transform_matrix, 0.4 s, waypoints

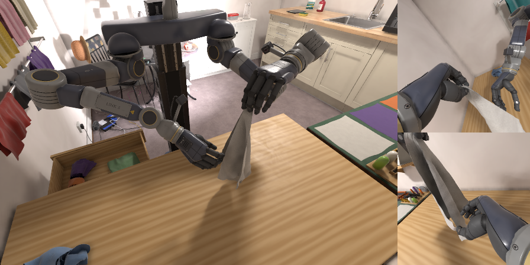R 517 -25 986, 2 77 -64, 100 2 5, 29, tips 14 25 124, 21 69 125, 4 69 125, -13 70 122, -28 71 109. L 559 38 1176, 17 -57 -81, -24 77 -59, 0, tips 15 -43 123, 21 -55 125, 4 -53 125, -13 -50 122, -28 -52 110. Base. Camera 879 -232 1449, -69 27 -67, 39 92 -3
right matrix: -0.056 0.998 0.015 0.517 0.641 0.024 0.767 -0.025 0.765 0.052 -0.641 0.986; gripper: 0.029; thumb: 0.014 0.025 0.124; index: 0.021 0.069 0.125; middle: 0.004 0.069 0.125; ring: -0.013 0.070 0.122; little: -0.028 0.071 0.109
left matrix: -0.957 -0.236 0.167 0.559 -0.289 0.772 -0.566 0.038 0.004 -0.590 -0.808 1.176; gripper: 0.000; thumb: 0.015 -0.043 0.123; index: 0.021 -0.055 0.125; middle: 0.004 -0.053 0.125; ring: -0.013 -0.050 0.122; little: -0.028 -0.052 0.110
base: 0.000 0.000 0.000

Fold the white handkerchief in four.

right matrix: -0.052 0.998 0.037 0.516 0.614 0.003 0.790 -0.001 0.788 0.063 -0.612 0.965; thumb: 0.015 0.025 0.124; middle: 0.004 0.068 0.125
left matrix: -0.957 -0.235 0.167 0.559 -0.289 0.773 -0.565 0.037 0.004 -0.589 -0.808 1.176; thumb: 0.016 -0.048 0.121; index: 0.020 -0.050 0.123; middle: 0.004 -0.054 0.124; ring: -0.013 -0.051 0.122
